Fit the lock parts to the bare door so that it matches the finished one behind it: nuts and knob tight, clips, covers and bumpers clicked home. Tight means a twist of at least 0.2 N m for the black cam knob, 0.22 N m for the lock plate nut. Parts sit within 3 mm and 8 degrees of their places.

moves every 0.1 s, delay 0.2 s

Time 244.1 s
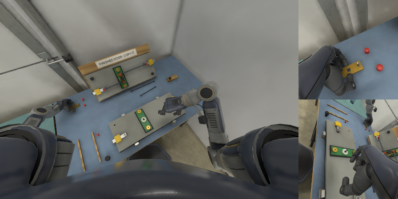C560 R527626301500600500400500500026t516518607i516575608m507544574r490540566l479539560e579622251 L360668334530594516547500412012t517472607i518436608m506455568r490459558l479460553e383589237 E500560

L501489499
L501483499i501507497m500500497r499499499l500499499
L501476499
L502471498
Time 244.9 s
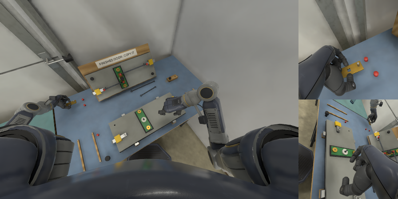C560 R527626301500600500400500500026t516518607i516575608m507544574r490540566l479539560e579622250 L363651333530594515544500410012t517472607i518436608m506455563r490458556l478458551e379576231 E500560

L557486488500519504500e500488487
L560494487500520504500e500492492
L561498487499521503500e500497497
L561498488499521502500e499497501
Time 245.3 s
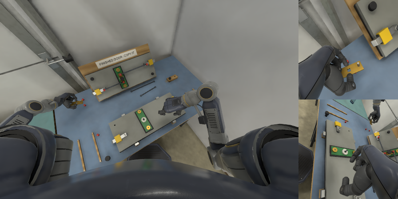C560 R527626301500600500400500500026t516518607i516575608m507544574r490540566l479539560e578622250 L386645328527596507519502402012t517472607i518436608m506455563r490458556l478458551e378570225 E500560

L561499488499520501500e498498506
L560499487499520501500e496496511
L560499487498521501500
L560499487498521501500
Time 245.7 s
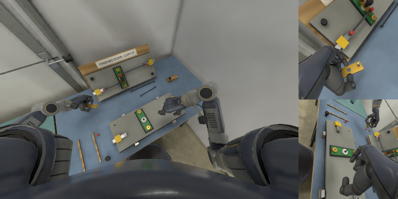C560 R527626301500600500400500500026t516518607i516575608m507544574r490540566l479539560e578622250 L413645322524597497488500401012t517472607i518436608m506455563r490458556l478458551e377568227 E500560

L561499487498520500500
L561499487498520499500e497506530
L560499487498520498500e498506536
L560499487498520498500
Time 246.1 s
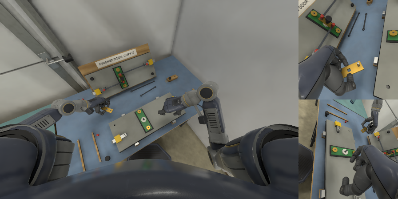C560 R527626301500600500400500500026t516518607i516575608m507544574r490540566l479539560e578622250 L439644316521597487457497410012t517472607i518436608m506455563r490458556l478458551e375570238 E500560

L560499487498520498500
L560499487498520498500
L559499487498520497500
L556500488498519497500e519515550
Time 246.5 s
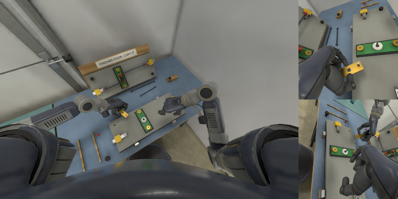C560 R527626301500600500400500500026t516518607i516575608m507544574r490540566l479539560e578622250 L465644310518596478431496427012t517472607i518436608m506455563r490458556l478458551e377576257 E500560

L548501490498516497500e520512544
L538503491498512497500
L527507493499508498500
L518509495499506498500
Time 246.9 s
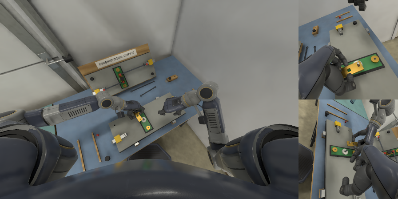C560 R527626301500600500400500500026t516518607i516575608m507544574r490540566l479539560e578622250 L486645305516594470415497447012t517472607i518436608m506455563r490458556l478458551e386582276 E500560

L509506497
hold
L500500499
hold
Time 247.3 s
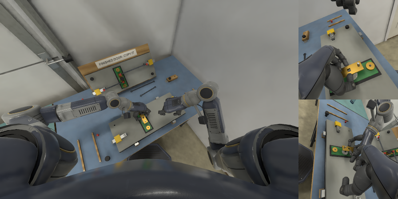C560 R527626301500600500400500500026t516518607i516575608m507544574r490540566l479539560e578622250 L491648304515593468413498451012t517472607i518436608m506455563r490458556l478458551e389585280 E500560

hold
hold
hold
L500500499
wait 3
L500501499498500500500
L500502499497500499500
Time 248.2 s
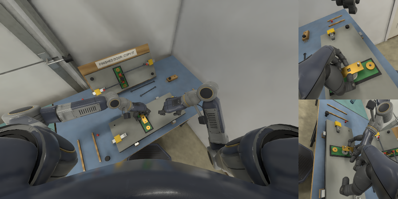C560 R527626301500600500400500500026t516518607i516575608m507544574r490540566l479539560e578622250 L491648304516593468413498451012t517472607i518436608m506455563r490458556l478458551e389585279 E500560

L500503499
L499504499499500500500
L500504499
L500504499
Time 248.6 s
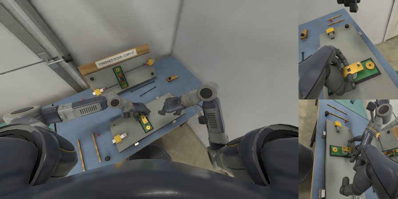C560 R527626301500600500400500500026t516518607i516575608m507544574r490540566l479539560e578622250 L491650304516592465413497451012t517472607i518436608m506455563r490458556l478458551e390586279 E500560

hold
hold
hold
L500503499
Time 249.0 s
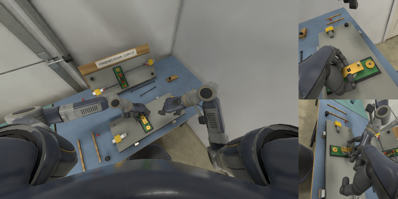C560 R527626301500600500400500500026t516518607i516575608m507544574r490540566l479539560e578622250 L491651304516592465413497451012t517472607i518436608m506455563r490458556l478458551e390587279 E500560

L500507499
L501509499
L501508499
hold
hold
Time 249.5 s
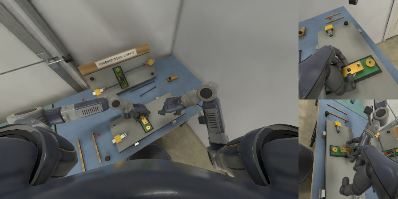C560 R527626301500600500400500500026t516518607i516575608m507544574r490540566l479539560e578622250 L491654304516592465413497451012t517472607i518436608m506455563r490458556l478458551e391588279 E500560

hold
L500500499
L500501499
hold
hold
